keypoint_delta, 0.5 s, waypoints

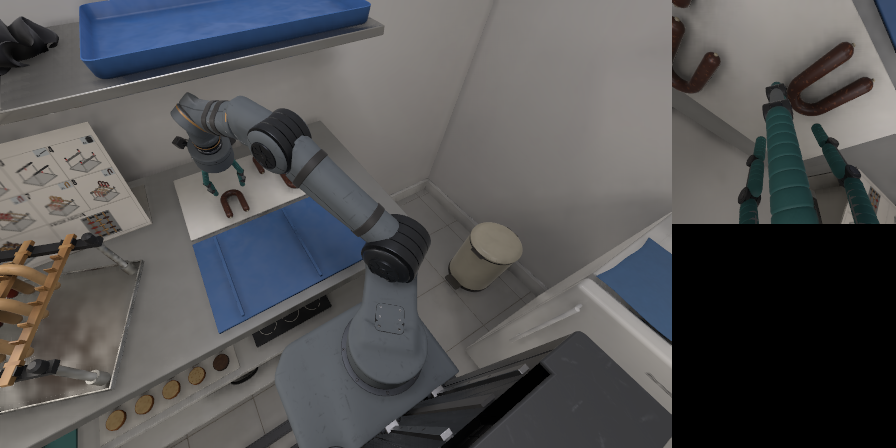R -345 609 613, -16 94 30, 46 34 -82, 82. Base. Camera 669, 0 81 59, 100 0 0

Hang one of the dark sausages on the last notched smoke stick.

R476531533535548437541482427 B500500500
